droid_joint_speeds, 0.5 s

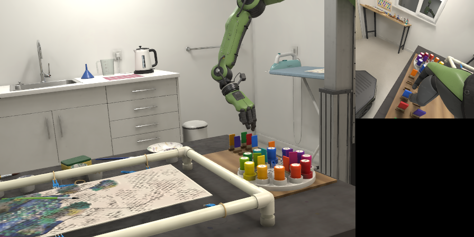R joints -64 56 61 45 55, 33 -521 103, -3 19 -98, 99 15 0, 5, tips 15 33 124, 16 62 125, 7 43 74, -10 40 66. Torso joints 890. Base. Camera 1370 -1036 450, -96 18 -21, 20 98 -7

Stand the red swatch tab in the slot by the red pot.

[0.08, -0.18, -0.17, 0.18, -0.44, 0.95, 0.000, 0.000, 0.000, 0.000, 0.000, 0.000, 0.000, 0.000, 0.000, 0.000, 0.000, 0.000, 0.000, 0.000, 0.000, 0.000]
